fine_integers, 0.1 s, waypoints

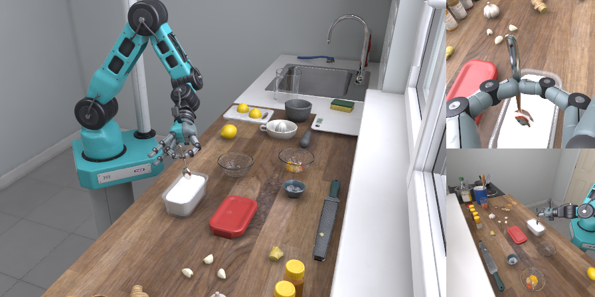R 462 169 155, 83 -35 -43, -44 -89 -12, 0, tips 0 -9 107, 19 83 111, 0 4 108, -19 81 113. Camera 1345 -89 674, -81 35 -47, 40 92 -1
46236,16862,15520,24471,-6744,15975,0,0,-863,10729,1935,8317,11121,0,413,10832,-1934,8118,11289

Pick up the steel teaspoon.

46952,16002,16520,24499,-6748,15921,39,0,-659,10616,1935,8264,11163,0,150,10616,-1935,8287,11170
